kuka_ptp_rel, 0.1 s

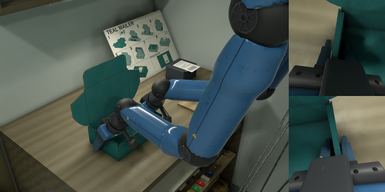R joints -22 13 71 -23 -60 29, 586 -90 24, 51 -16 -85, -4 -99 16, 24. L joints -14 11 74 -17 -56 15, 598 145 24, 52 13 -84, -4 -98 -17, 28. Torso joints 744. Base. Camera -91 706 774, 55 -65 -53, -77 -64 -1

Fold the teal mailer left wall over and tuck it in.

R: PTP_REL {A1 0.13, A2 -0.09, A3 1.17, A4 0.70, A5 -0.86, A6 -0.94}
R: GRIP(32.8)
L: PTP_REL {A1 0.02, A2 -0.57, A3 2.13, A4 0.61, A5 -1.30, A6 -1.02}
L: GRIP(32.5)
SET_base({forward -0.1, left -0.1, turn_left -0.06})
